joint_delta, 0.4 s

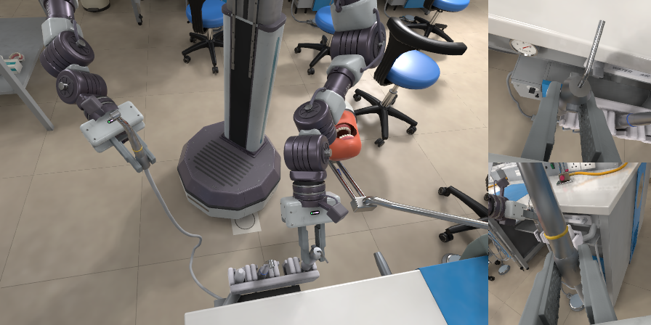R joints 46 14 -83 68 -11 18 -137, 521 174 906, 17 95 -26, 99 -17 0, 20. L joints -11 29 1 90 16 -47 43, 448 539 798, 53 52 -67, 70 -71 0, 21. Torso joints 834. Camera 671 483 1364, -49 -29 -82, -58 82 5

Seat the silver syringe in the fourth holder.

R500500500500500500500480 L514487487446508544499479
